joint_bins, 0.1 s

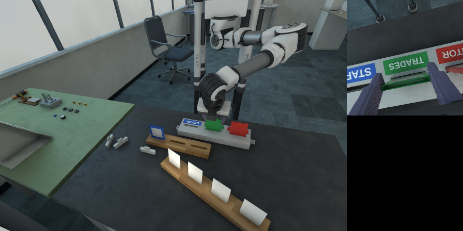R joints -46 100 100 96 64 99 138, 677 3 87, -43 4 -90, 10 100 0, 61. Torso joints 612. Base. Camera 1205 16 523, -74 -27 -62, -27 96 -9

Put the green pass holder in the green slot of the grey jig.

128 128 128 127 128 128 128 128 128 128 128 128
